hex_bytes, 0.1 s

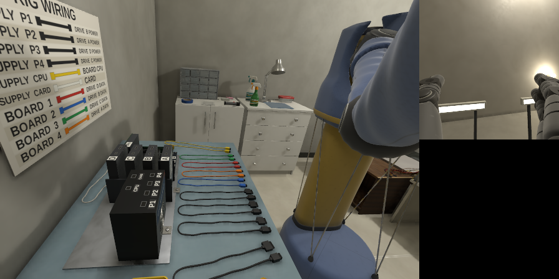R 191 -372 -12, 32 -91 27, -16 23 96, 152, tips 0 -92 177, 15 90 178, -15 90 178. Base. Camera 1231, 3 41 91, 100 -7 0

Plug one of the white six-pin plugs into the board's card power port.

7938427D27BD75777D000800800800800800800800800800800800800
